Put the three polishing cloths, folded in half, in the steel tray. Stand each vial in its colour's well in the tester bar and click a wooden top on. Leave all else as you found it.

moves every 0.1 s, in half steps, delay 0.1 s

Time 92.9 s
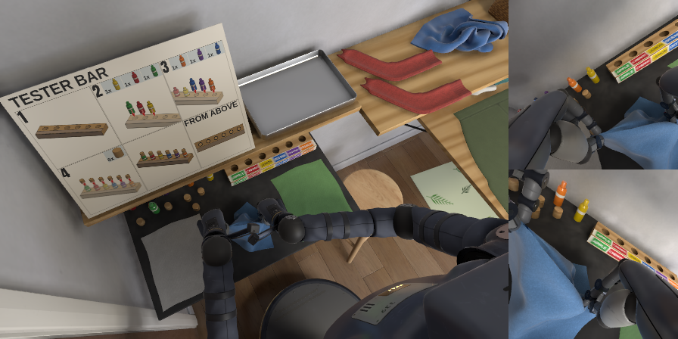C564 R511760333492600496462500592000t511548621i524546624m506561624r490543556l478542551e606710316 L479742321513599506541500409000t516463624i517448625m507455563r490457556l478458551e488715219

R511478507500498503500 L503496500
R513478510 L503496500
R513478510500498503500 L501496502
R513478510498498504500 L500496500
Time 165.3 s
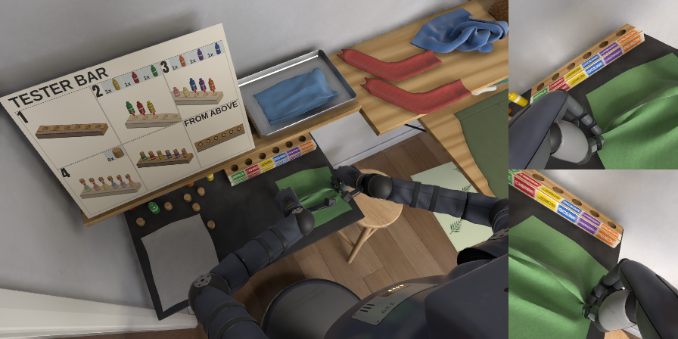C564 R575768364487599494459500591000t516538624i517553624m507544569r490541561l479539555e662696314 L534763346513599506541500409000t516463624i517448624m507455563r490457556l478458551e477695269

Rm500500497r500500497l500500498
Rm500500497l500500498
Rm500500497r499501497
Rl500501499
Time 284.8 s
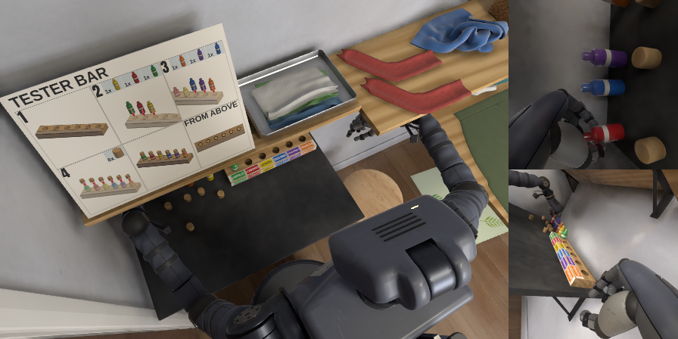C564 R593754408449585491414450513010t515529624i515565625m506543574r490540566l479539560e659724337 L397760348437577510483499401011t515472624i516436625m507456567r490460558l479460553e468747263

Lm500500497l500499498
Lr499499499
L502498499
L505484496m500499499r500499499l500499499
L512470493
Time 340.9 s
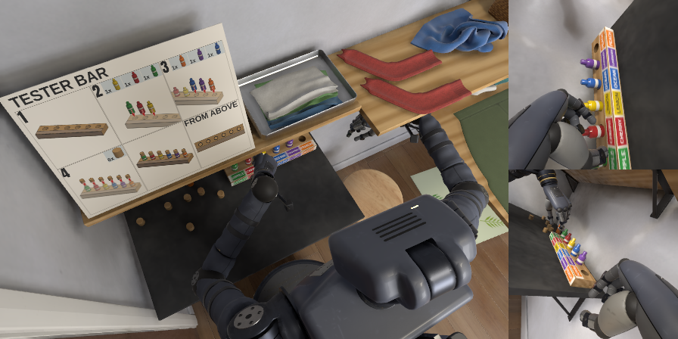C564 R593754408449585491414450513010t515529624i515565625m506543574r490540566l479539560e659724337 L502750371457586528447501415022t515479624i515427625m506456574r490460566l478461560e470742281

L388502463504500505500e489520421
L393500459505498509500e491514427
L403498459505498509500e490510435
L420498463503500510500e492506447
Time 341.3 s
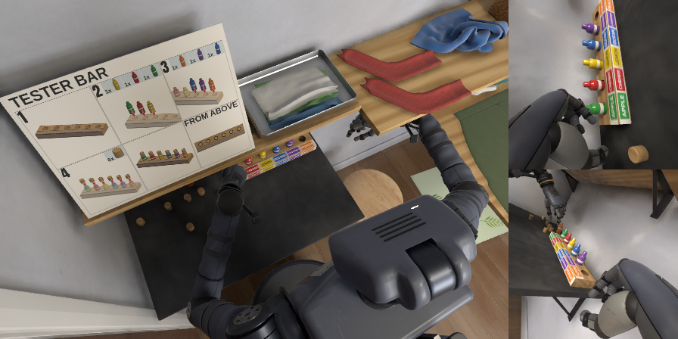C564 R593754408449585491414450513010t515529624i515565625m506543574r490540566l479539560e659724337 L478751363454583530447501415022t515479624i515427625m506456574r490460566l478461560e467746263

L439496470502500509500e495504460
L462496480501498507500e498502476
L482498491501498504500e500500487
hold
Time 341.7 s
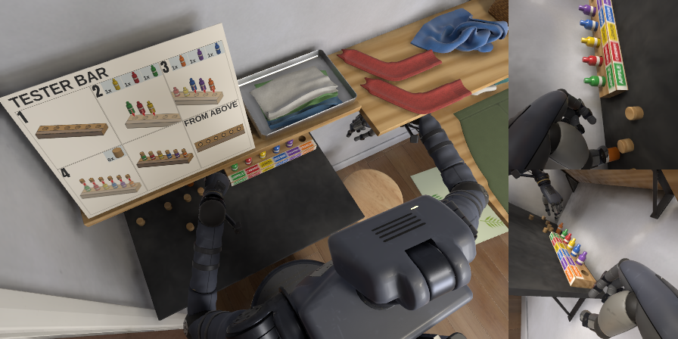C564 R593754408449585491414450513010t515529624i515565625m506543574r490540566l479539560e659724337 L466750357449580532447500415022t515479624i515427625m506456574r490460566l478461560e466747254

hold
hold
hold
L493502504
L484504508
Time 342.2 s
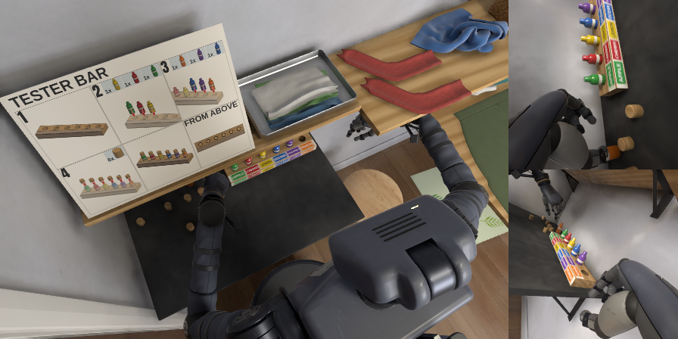C564 R593754408449585491414450513010t515529624i515565625m506543574r490540566l479539560e659724337 L465750357449580532447500415022t515479624i515427625m506456574r490460566l478461560e465747254

L473506515
L467508520
L465510521
L467510520
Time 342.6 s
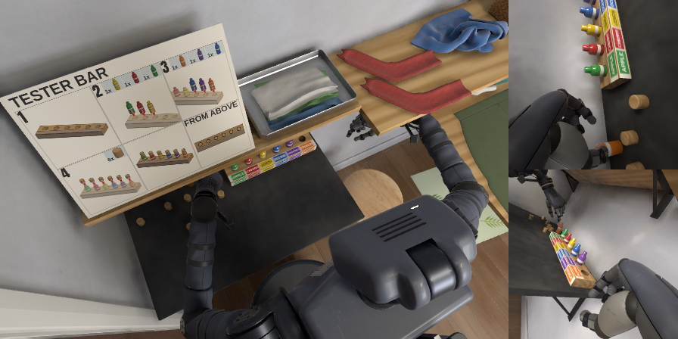C564 R593754408449585491414450513010t515529624i515565625m506543574r490540566l479539560e659724337 L458752361449580531447500415022t515479624i515427625m506456574r490460566l478461560e463745256

L467508520
L467510520
L469516519
L470520517
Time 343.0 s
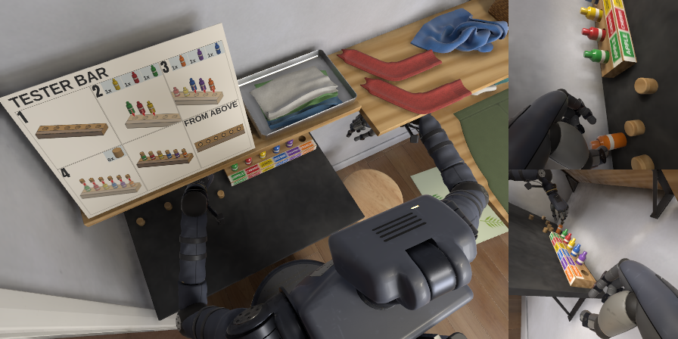C564 R593754408449585491414450513010t515529624i515565625m506543574r490540566l479539560e659724337 L451755366449580532447500415022t515479624i515427625m506456574r490460566l478461560e461743258

L476522515
L481520511
L485516510
L488512507
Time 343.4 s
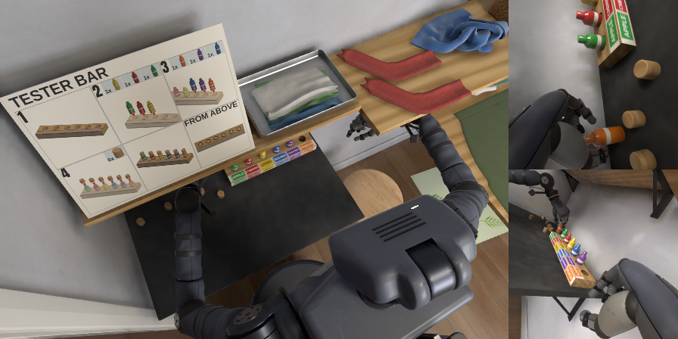C564 R593754408449585491414450513010t515529624i515565625m506543574r490540566l479539560e659724337 L447759369449580532447500415022t515479624i515427625m506456574r490460566l478461560e460743259

hold
hold
hold
Lt500496500i500504500
hold
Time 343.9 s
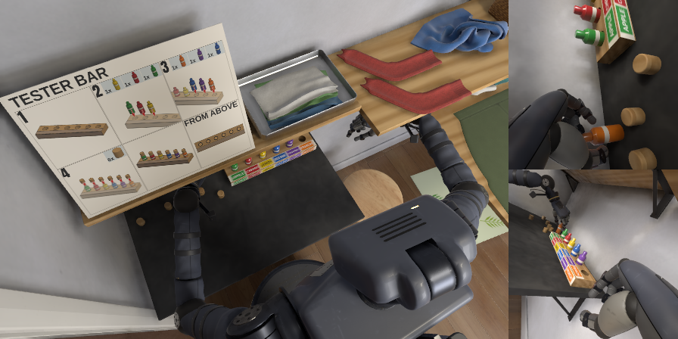C564 R593754408449585491414450513010t515529624i515565625m506543574r490540566l479539560e659724337 L446760369449580532447500415021t515478624i515428625m506456574r490460566l478461560e460742259

Lt500496500i500504500
Lt500497500i500504500
Lt500497500i500504500
Lt500497500i500504500
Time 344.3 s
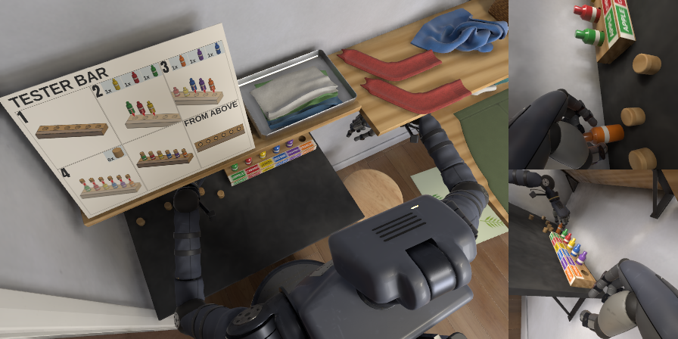C564 R593754408449585491414450513010t515529624i515565625m506543574r490540566l479539560e659724337 L446760369449580532447500415014t515474624i515432625m506456574r490460566l479461560e460742259

Lt500497500i500504500
Lt500501500i500504500
Lt500498499i500503499
Lt500493498i500506498m500500498r500500498l500500498
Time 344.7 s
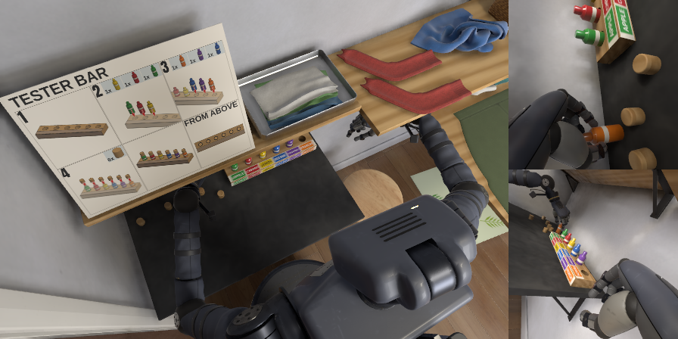C564 R593754408449585491414450513010t515529624i515565625m506543574r490540566l479539560e659724337 L446760369449580532447500415012t515473624i516435625m506456574r490460566l478461560e460742259

Lt501489498i501508498m500500497r500500497l501500497
Lm500500497r500500497
L500500500t501490498i501509498m500500497r500500497l501499497
Lt501489497i501510497m500500497r500500497
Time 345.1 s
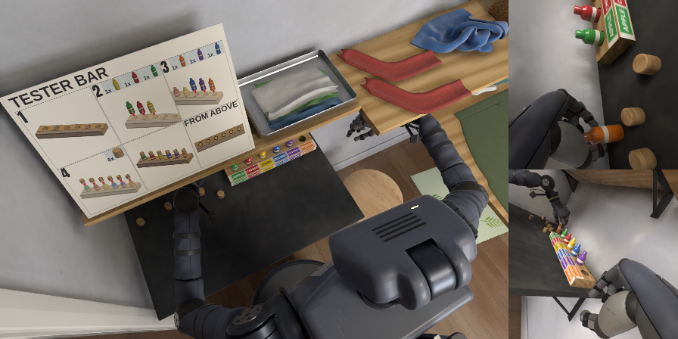C564 R593754408449585491414450513010t515529624i515565625m506543574r490540566l479539560e659724337 L446760369449580532447500415010t515471624i516435625m506456571r490460563l479461557e460742259

Li501511497m500500497r500500497l500500498
Lm500500497r500500497l500500498
Lm500500497l500500498
Lm500500497r500499498l500499498
hold
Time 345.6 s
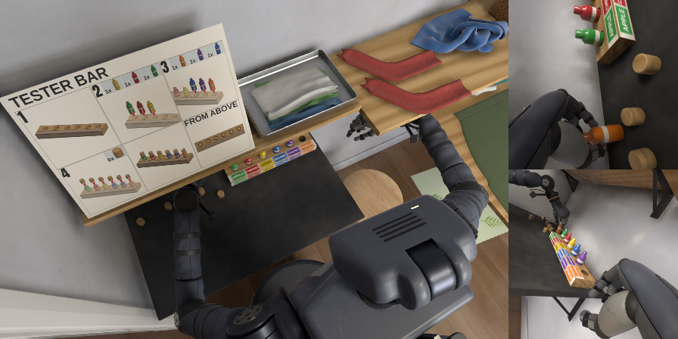C564 R593754408449585491414450513010t515529624i515565625m506543574r490540566l479539560e659724337 L446760369449580532447500415010t515471624i515436625m506456566r490460559l479460553e460742259

Lm500499498r500499498l500499498
hold
L502492499
L506478495m500500499r499498499l500499500
L518464490
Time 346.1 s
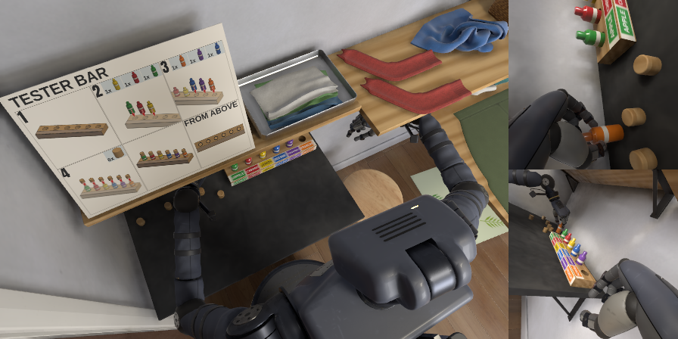C564 R593754408449585491414450513010t515529624i515565625m506543574r490540566l479539560e659724337 L446759369449580532447500415010t515471624i515436625m506455563r490459556l478459551e460742259

L534456482e506504500
L549458480e513510503
L560470484e518512506
L569482492e525514511
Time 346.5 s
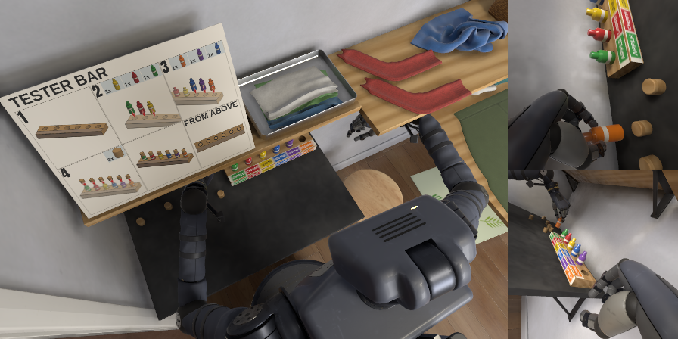C564 R593754408449585491414450513010t515529624i515565625m506543574r490540566l479539560e659724337 L455750365449580532447500415010t515471624i515436625m506455563r490457556l478458551e461743260

L573490496e531514516
L574494501e537516519
L575496505
L573496509
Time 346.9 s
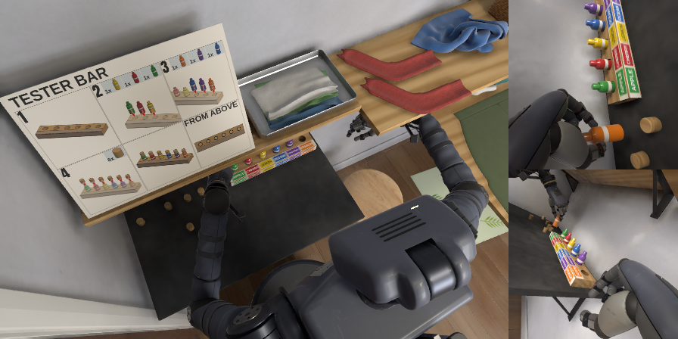C564 R593754408449585491414450513010t515529624i515565625m506543574r490540566l479539560e659724337 L473748365449580532447500415010t515471624i515436625m506455563r490457556l478458551e470747264

L571498516500502500500
L570498525500504500500
L568500529499504498500e518496540
L570500530499504498500e496484542
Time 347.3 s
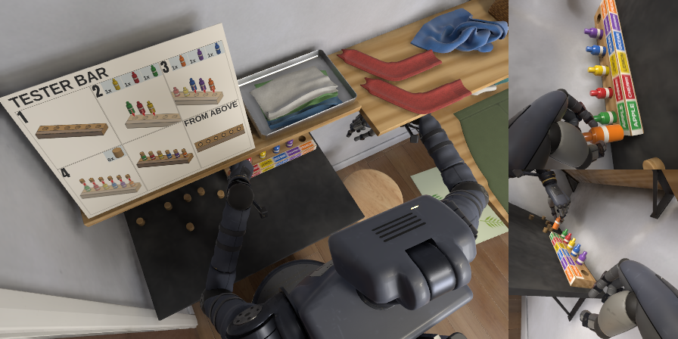C564 R593754408449585491414450513010t515529624i515565625m506543574r490540566l479539560e659724337 L487747369449580532446500416010t515471624i515436625m506455563r490457556l478458551e476749269

L567498530500504500500e486478546
L567500530500504500500e486474548
L567500530500504500500e490472550
L568500532502504499500t500489497i502511497e505476550
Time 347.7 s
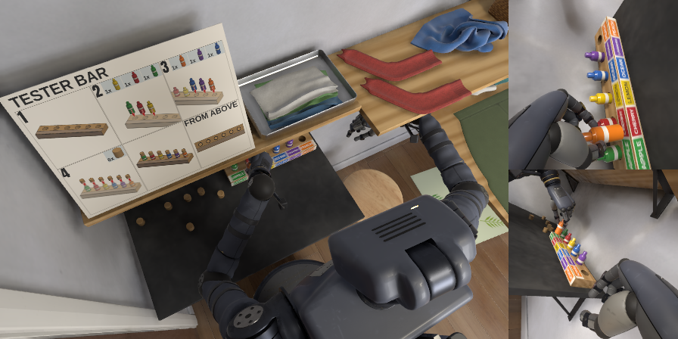C564 R593754408449585491414450513010t515529624i515565625m506543574r490540566l479539560e659724337 L504747377450580534443499418010t515471624i515436625m506455563r490457556l478458551e474742283

L568500532502504499500
L567498530502506499500
L565498531502508499500
L567500533502508499500
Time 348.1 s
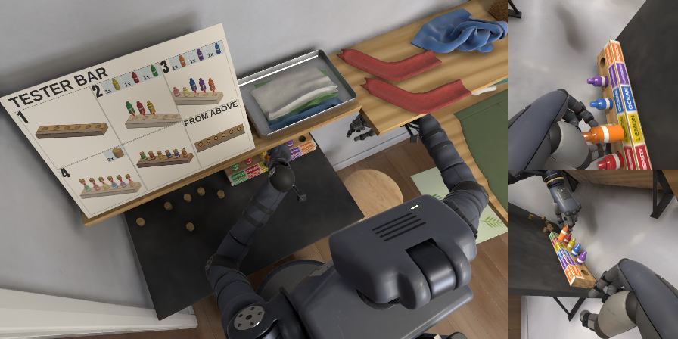C564 R593754408449585491414450513010t515529624i515565625m506543574r490540566l479539560e659724337 L519747384452580536440500420010t515471624i516436625m506455563r490457556l478458551e481740292

L568500532502506499500e529478544
L568498532502506499500e511464551
L565498531502508499500e505458553
L564500533502508499500e508454553
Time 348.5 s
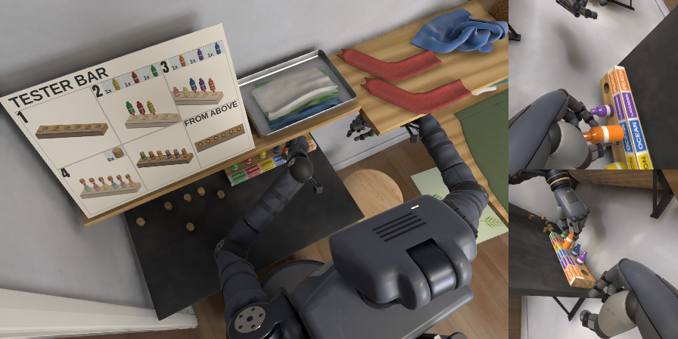C564 R593754408449585491414450513010t515529624i515565625m506543574r490540566l479539560e659724337 L533747390454580539437501423010t515471624i516436625m506455563r490457556l478458551e486736300

L562500537502508499500e514450554
L556502542e520446551
L547504550e524442550
L532506554e524444545
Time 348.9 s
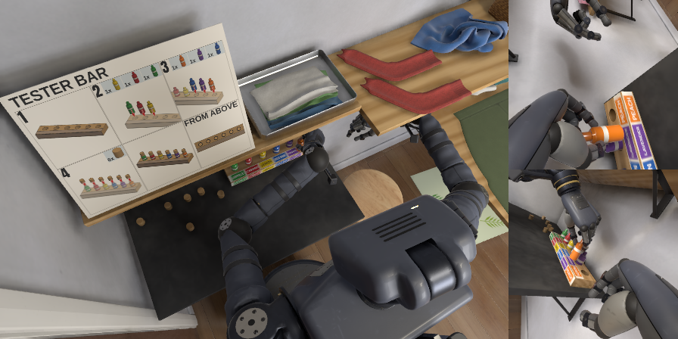C564 R593754408449585491414450513010t515529624i515565625m506543574r490540566l479539560e659724337 L547748401455579541434501425010t515471624i516436625m506455563r490457556l478458551e490721314

L517510551e520454533
L503512541e514466523
L496512529e506478513
L496508517e501486507
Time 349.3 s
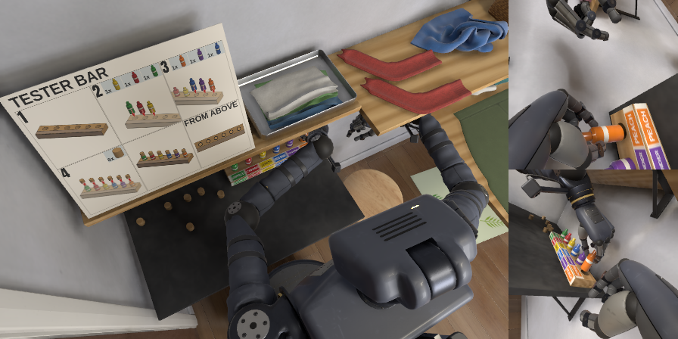C564 R593754408449585491414450513010t515529624i515565625m506543574r490540566l479539560e659724337 L549751410455580541434501425010t515471624i516436625m506455563r490457556l478458551e494713320

hold
hold
hold
hold
L500502500503500500500e494494502
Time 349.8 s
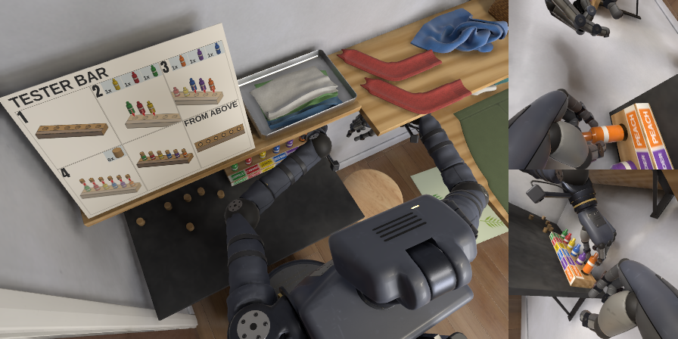C564 R593754408449585491414450513010t515529624i515565625m506543574r490540566l479539560e659724337 L549751411456580541433502425010t515471624i516436625m506455563r490457556l478458551e494712320

L499502498504500499500e487490503
L499504498504500499500e490492503
L499508498e494494502
L499510498e497494503
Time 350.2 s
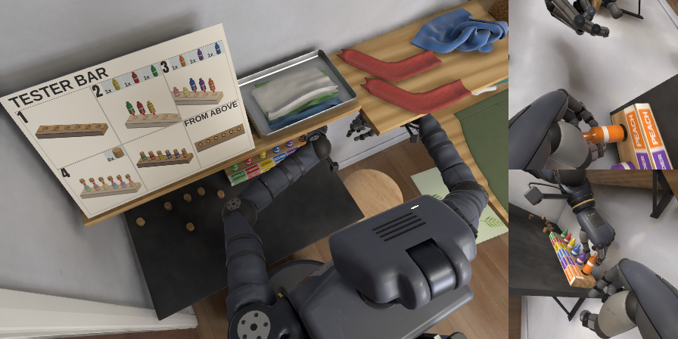C564 R593754408449585491414450513010t515529624i515565625m506543574r490540566l479539560e659724337 L549752411456579543433504426010t515471624i516436625m506455563r490457556l478458551e492711321

L500510500e497490503
L500508500t502489498e498490504
hold
hold
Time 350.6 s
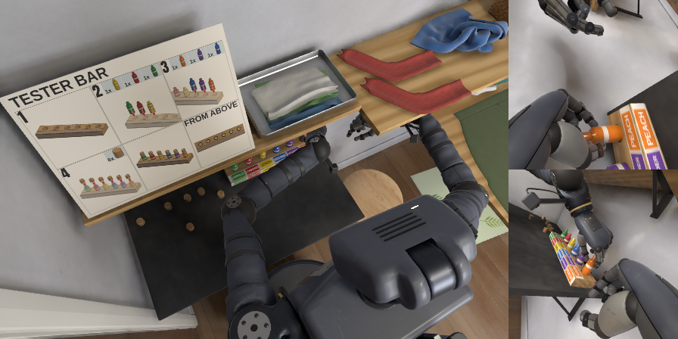C564 R593754408449585491414450513010t515529624i515565625m506543574r490540566l479539560e659724337 L549754411456579544433504425010t515471624i516436625m506455563r490457556l478458551e492709322

hold
L500502500
L500506500
L500508500
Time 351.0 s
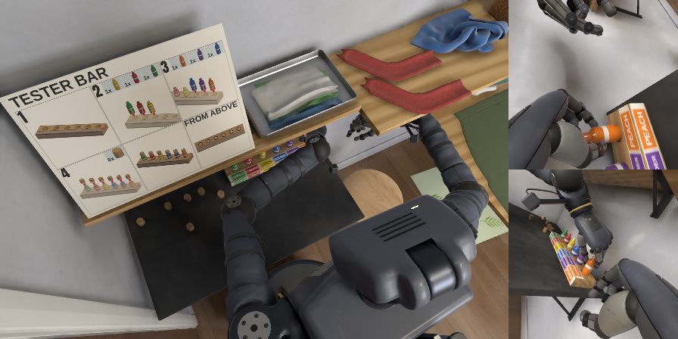C564 R593754408449585491414450513010t515529624i515565625m506543574r490540566l479539560e659724337 L549754411456579543433504425010t515471624i516436625m506455563r490457556l478458551e492709322

L500510500
L500512500
L500512500
L499510498
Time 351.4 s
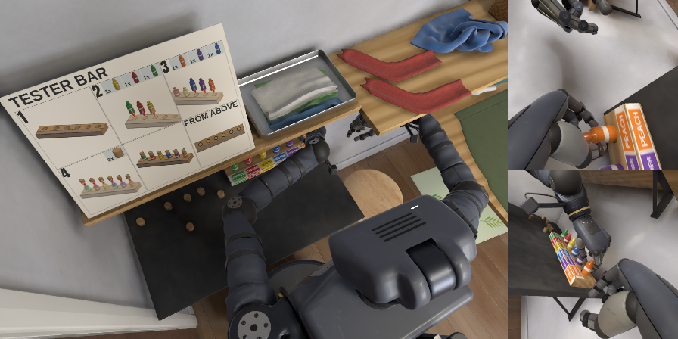C564 R593754408449585491414450513010t515529624i515565625m506543574r490540566l479539560e659724337 L549757411456579543433504425010t515471624i516436625m506455563r490457556l478458551e493710321

L499506498
hold
hold
Lt501494499i501506499
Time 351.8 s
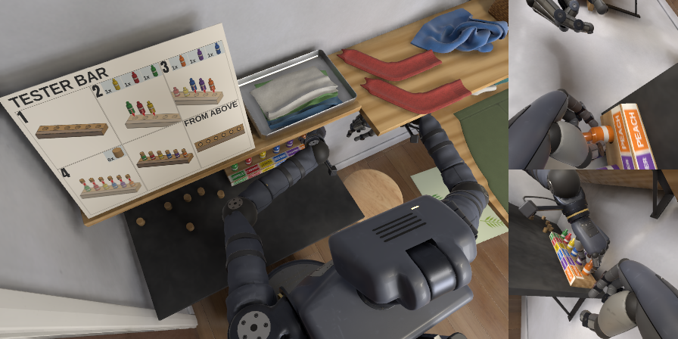C564 R593754408449585491414450513010t515529624i515565625m506543574r490540566l479539560e659724337 L549758411456579544433504426010t515471624i516436625m506455563r490457556l478458551e493711321

Lt501500500i500501500
L500502500t500502500i500499500
Lt500503500i500498500
Lt500504500i500496500
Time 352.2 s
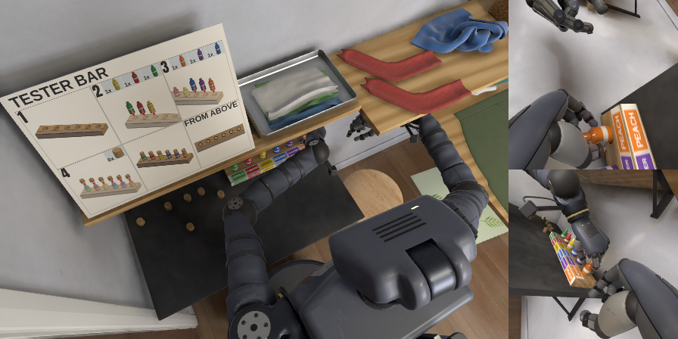C564 R593754408449585491414450513010t515529624i515565625m506543574r490540566l479539560e659724337 L549758411456579543433504425013t515473625i515434626m506455563r490457556l478458551e493711321

Lt500507500i500494500m500501503r500501502l500501501
Lm500501507r501503503l501502505
Lt501503500m500502507r500502506l500501503
Lm500500506r500501504l501501505
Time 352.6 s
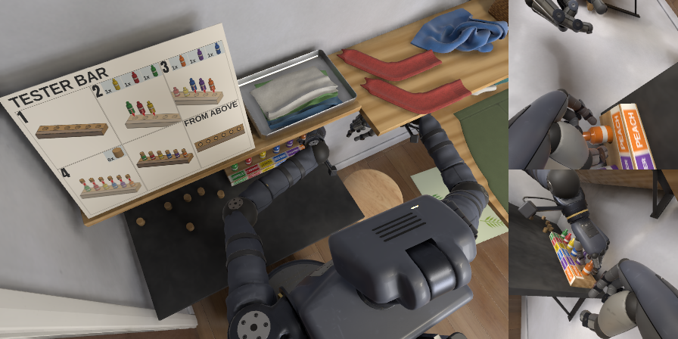C564 R593754408449585491414450513010t515529624i515565625m506543574r490540566l479539560e659724337 L549758411456579543433504425022t515479625i515428626m506456568r490459559l478460554e493711321

Lm500500505l501501504
Lr500500502
Lr500500502l500500502
Lr500500502l500500501
Lr500500502
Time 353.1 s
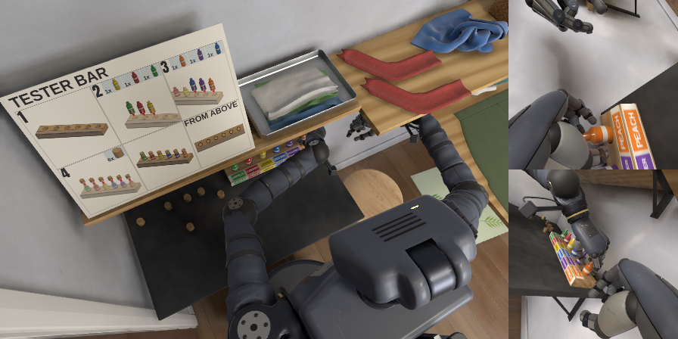C564 R593754408449585491414450513010t515529624i515565625m506543574r490540566l479539560e659724337 L549758411456579543433504425022t515479625i515427626m506457574r490460563l479460559e493711321

Lr500500502
hold
Lr500500501
L503496495
L511488488
L519480479
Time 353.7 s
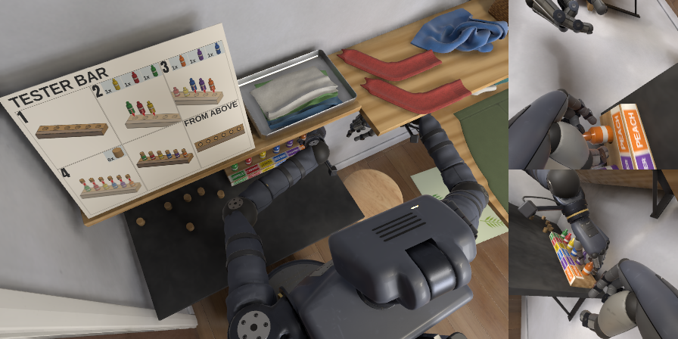C564 R593754408449585491414450513010t515529624i515565625m506543574r490540566l479539560e659724337 L549758411456579543433504426022t515479625i515427626m506457574r490460566l479461559e493711321

L528474468
L521480459
L507490452
L495500447e468506490
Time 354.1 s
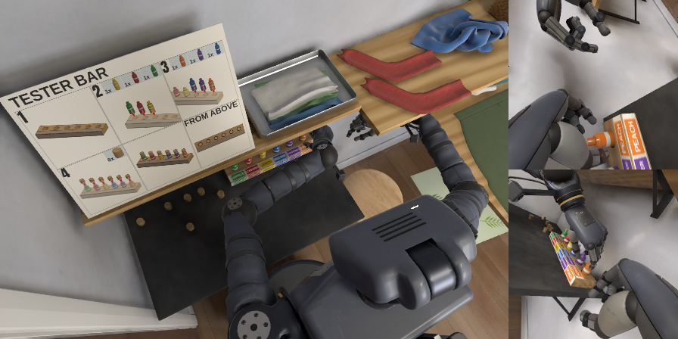C564 R593754408449585491414450513010t515529624i515565625m506543574r490540566l479539560e659724337 L554753404456579544433504426022t515479625i515427626m506457574r490460566l479461559e492711321

L489504444
L487504443
L485504442
L485504445
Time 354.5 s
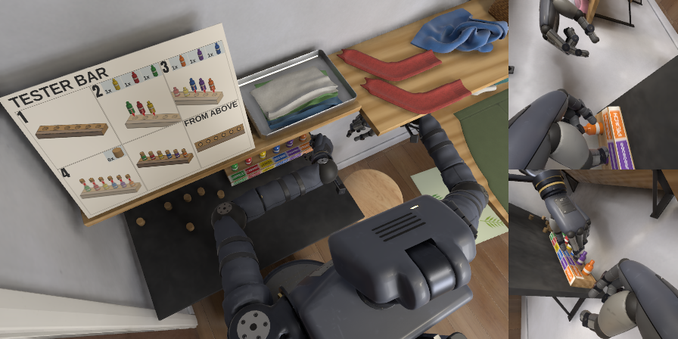C564 R593754408449585491414450513010t515529624i515565625m506543574r490540566l479539560e659724337 L552753392456579544433504426022t515479625i515427626m506457574r490460566l479461559e484714318

L487504451
L489504459
L493502470
L496500483
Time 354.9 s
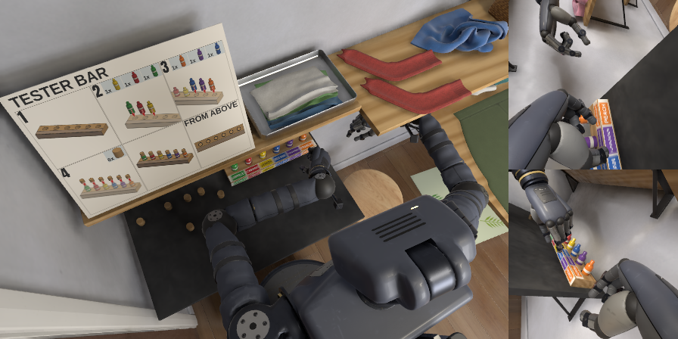C564 R593754408449585491414450513010t515529624i515565625m506543574r490540566l479539560e659724337 L549754381456579544433505426022t515479625i515427626m506457574r490460566l479461559e478717314

L499500493
hold
hold
hold
hold
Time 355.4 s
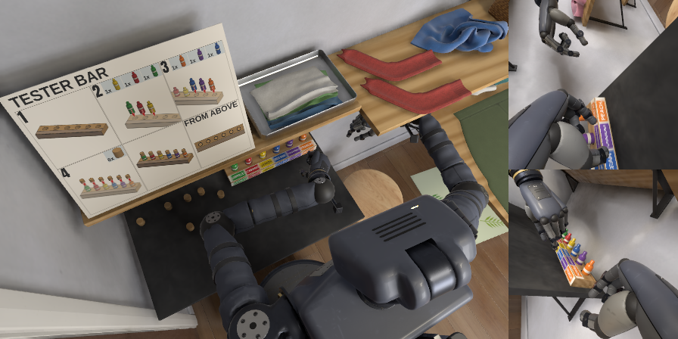C564 R593754408449585491414450513010t515529624i515565625m506543574r490540566l479539560e659724337 L549754378456579543433504425022t515479625i515427626m506457574r490460566l479461559e477717313

L497496500499500498500
L495492497498498494500e497512490
L491488495497496490500e495528478
L485484494495496488500e496536470
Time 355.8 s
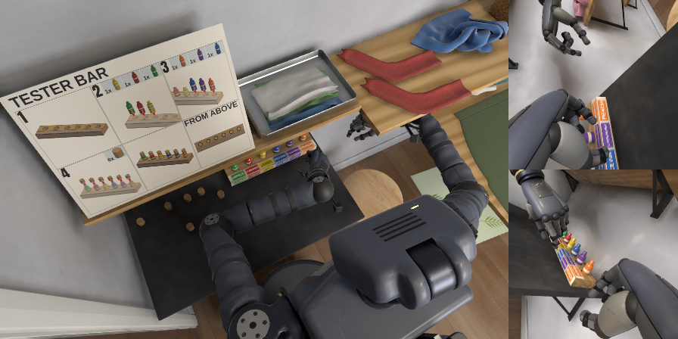C564 R593754408449585491414450513010t515529624i515565625m506543574r490540566l479539560e659724337 L548753378458581542434505425022t515479625i515427626m506457574r490460566l479461559e477718312

L475482495495494488500e495542463
L461482494494492487500e493550454
L444484492494490484500e492554444
L427486491496488485500e493556435
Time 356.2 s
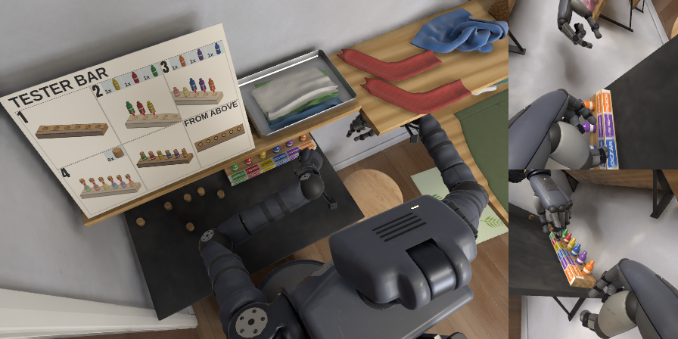C564 R593754408449585491415450514010t515529624i515565625m506543574r490540566l479539560e659724337 L539749376466587535440509420022t515479625i515427626m506457574r490460566l479461559e475731300

L412492485495486488500e496554430
L398500481494484492500e500552425
L387508474493482495500e500546422
L382516465493482498500e500542419
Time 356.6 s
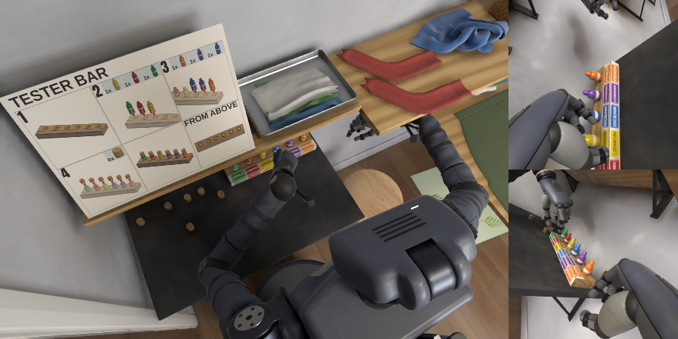C564 R593754408449585491414450513010t515529624i515565625m506543574r490540566l479539560e659724337 L520749373469591529449510414022t515479625i515427626m506457574r490460566l479461559e474740288

L383518457494482502500e501536421
L389520452495482504500e501528426
L401520450494484505500e502522433
L413516453492488506500e502514443
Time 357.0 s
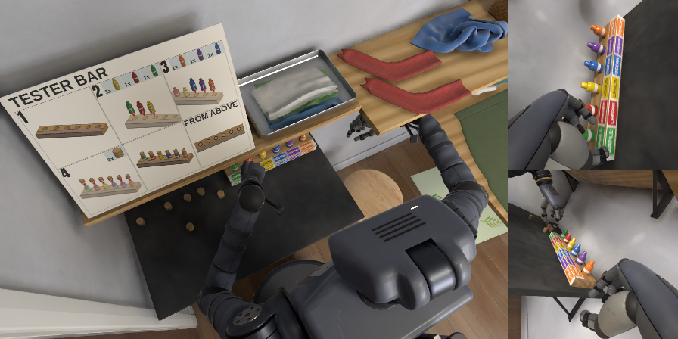C564 R593754408449585491414450513010t515529624i515565625m506543574r490540566l479539560e659724337 L492753361465592519462505408022t515479625i515427626m506457574r490460566l479461559e474749267

L431512458495490507500e503510453
L449510467497492505500e502508465
L469506479495494504500e502504480
L488502492497498503500e500500494
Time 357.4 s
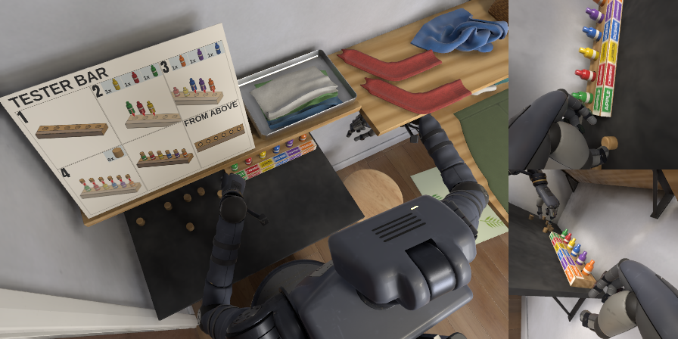C564 R593754408449585491414450513010t515529624i515565625m506543574r490540566l479539560e659724337 L480755354461591514467501406022t515479625i515427626m506457574r490460566l479461559e474750259

hold
hold
hold
L497506503t500499500i500501500
L492512506
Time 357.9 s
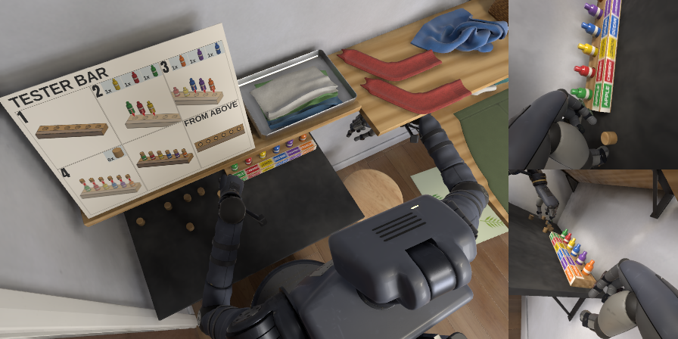C564 R593754408449585491414450513010t515529624i515565625m506543574r490540566l479539560e659724337 L480756354460591514468500405022t515479625i515427626m506457574r490460566l479461559e474750258

L489520509
L486524512
L485524510
L485524510
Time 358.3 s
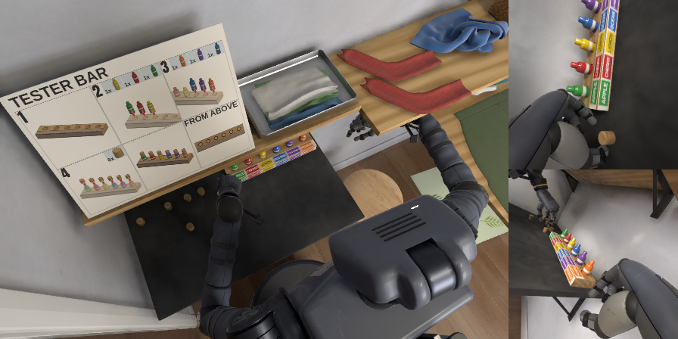C564 R593754408449585491414450513010t515529624i515565625m506543574r490540566l479539560e659724337 L477760356460591513468500405021t516478625i516428626m506457574r490460566l479461559e473750258

L486526509
L488524507
L491520505
L494514502
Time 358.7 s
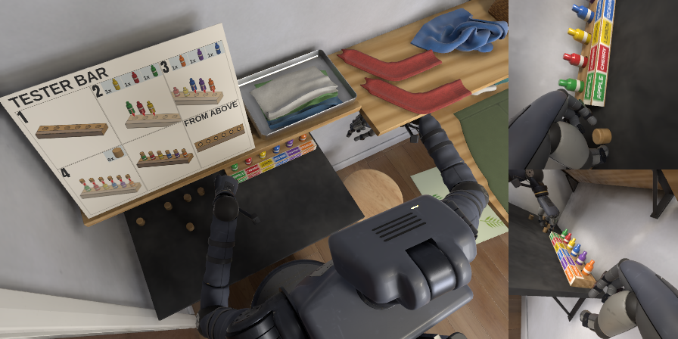C564 R593754408449585491414450513010t515529624i515565625m506543574r490540566l479539560e659724337 L474765358460591513468499405021t516478625i516428626m506457574r490460566l479461559e473750257

hold
hold
hold
Lt499494500i499506500
hold
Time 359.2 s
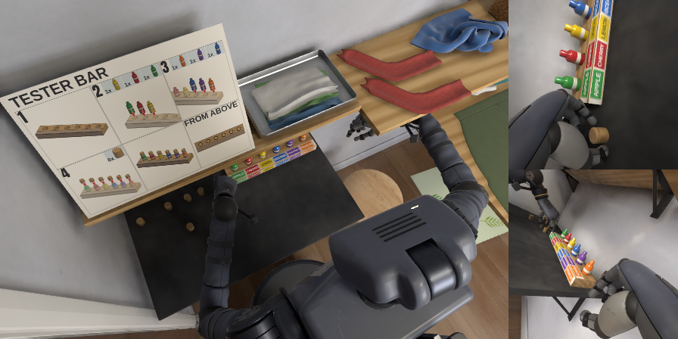C564 R593754408449585491414450513010t515529624i515565625m506543574r490540566l479539560e659724337 L474767358460591513468500405020t516478625i515428626m506457574r490460566l479461559e473750256

Lt500495500i500507500
Lt500495500i501507500
Lt500495500i501507500
Lt500499499i500503499
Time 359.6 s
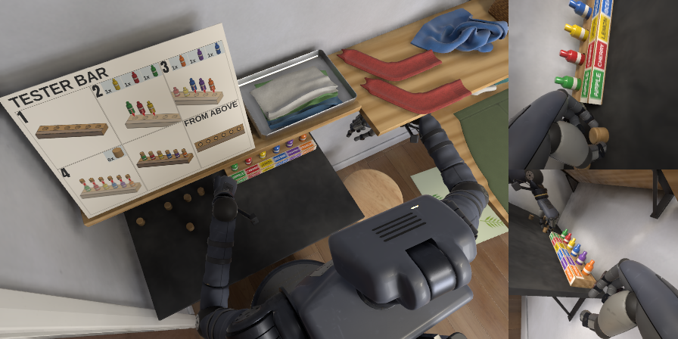C564 R593754408449585491414450513010t515529624i515565625m506543574r490540566l479539560e659724337 L474767358460591513468500405010t515472625i515436626m506457574r490460566l479461559e473750256

Lt501490497i501511496m500500499r500500499
Lt502480493i503520492m500500497r500500497l500500497
Lt503473490i504524490l501500497
Lm500500497r500500497
